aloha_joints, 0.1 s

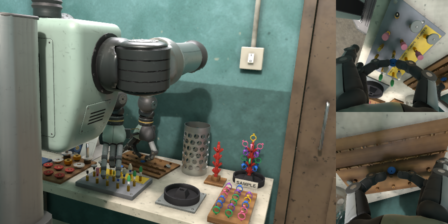R joints 95 3 -120 73 -59 13 88, 575 4 24, 1 5 -100, 25 97 5, 22, tips 0 -21 129, 23 98 133, 0 19 131, -23 101 131. L joints 106 8 -119 120 -56 5 44, 350 3 71, -9 -4 -100, 90 43 -10, 11, tips 0 17 129, 23 -78 144, 0 -12 130, -23 -78 145. Torso joints 726. Base. Camera -531 -540 500, 91 36 -22, 38 -92 5
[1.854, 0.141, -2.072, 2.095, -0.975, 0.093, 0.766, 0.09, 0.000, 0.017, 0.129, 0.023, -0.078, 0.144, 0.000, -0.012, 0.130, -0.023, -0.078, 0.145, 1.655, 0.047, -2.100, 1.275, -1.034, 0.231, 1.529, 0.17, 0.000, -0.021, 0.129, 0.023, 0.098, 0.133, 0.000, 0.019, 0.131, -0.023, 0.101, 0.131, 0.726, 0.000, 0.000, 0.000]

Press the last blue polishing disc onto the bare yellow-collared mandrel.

[1.850, 0.144, -2.075, 2.094, -0.973, 0.089, 0.763, 0.00, 0.000, 0.012, 0.126, 0.023, -0.078, 0.144, 0.000, -0.004, 0.126, -0.023, -0.078, 0.145, 1.653, 0.047, -2.100, 1.279, -1.031, 0.222, 1.533, 0.17, 0.000, -0.021, 0.128, 0.023, 0.103, 0.129, 0.000, 0.019, 0.131, -0.023, 0.103, 0.129, 0.726, 0.000, 0.000, 0.000]
